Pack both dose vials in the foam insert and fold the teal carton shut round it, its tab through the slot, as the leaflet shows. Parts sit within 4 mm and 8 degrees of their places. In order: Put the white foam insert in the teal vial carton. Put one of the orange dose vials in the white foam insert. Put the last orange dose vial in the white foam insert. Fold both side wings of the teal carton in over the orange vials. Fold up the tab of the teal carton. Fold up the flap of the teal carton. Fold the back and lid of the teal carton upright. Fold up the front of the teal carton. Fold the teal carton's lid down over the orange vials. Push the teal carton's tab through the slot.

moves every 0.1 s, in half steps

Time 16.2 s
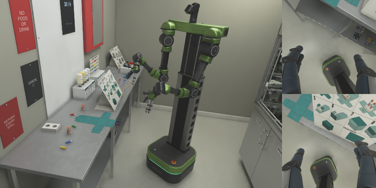C524 R486665700461590481456500590126t500425646i512574647m488574647e569665740 L524691623465594501480491598126t500575645i512426647m488426647e620661647

R495502496501500498500 B531494513
B538492517
B544492520
L501500498 B549491521
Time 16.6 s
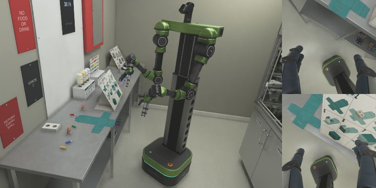C524 R471666682463591479452500587126t500425646i512574647m488574647e554665727 L514691607465594499475491596126t500575645i512426647m488426647e610661638

B553490523
B556489525
B558489526
B559489526
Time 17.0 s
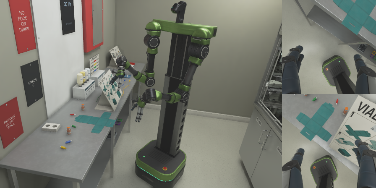C524 R453666656465591477445500584126t500425646i512574647m488574647e533665708 L502691584465594497467491594126t500575645i512426647m488426647e595661623

B559489525
B557489525
B554490524
B551491523
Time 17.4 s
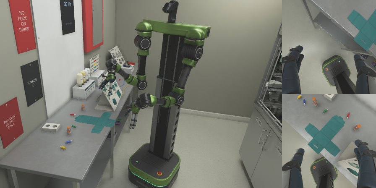C524 R437666629467591474439500579126t500425646i512574647m488574647e513665687 L491691561466594494460491591126t500575645i512426647m488426647e582661607

B546491520
R506498501 B540492518
B534493515
B527495512
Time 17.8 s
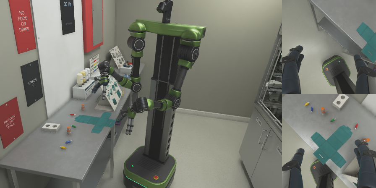C524 R428666609468591473435500576126t500425646i512574647m488574647e500665670 L486692545466594492456491589126t500575645i512426647m488426647e573661594

B520496509
B512498505
hold
hold
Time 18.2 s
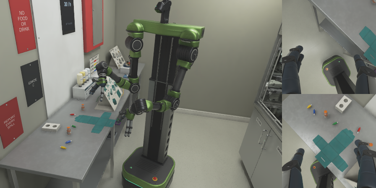C524 R426666604469591472434500575126t500425646i512574647m488574647e496665664 L484691540466594492454491589126t500575645i512426647m488426647e570661590

R508512506501502498500
R510534507502506497500
R513568506507510493500
R518594510510514490500
